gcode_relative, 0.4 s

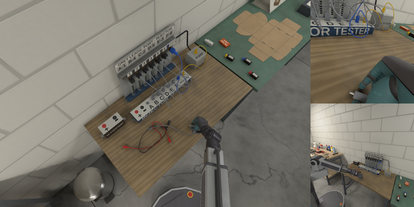R 564 -345 796, 25 28 -93, 76 -65 0, 10, tips 14 27 122, 15 67 123, 6 36 87, -9 31 78, -19 32 70. Base. Camera 339 40 1949, 38 -20 -90, -50 -87 -2

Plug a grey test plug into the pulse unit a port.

G91 G1 X-6.7 Y-0.3 Z1.2 A4.4 B-3.9 C0.8 S9.9
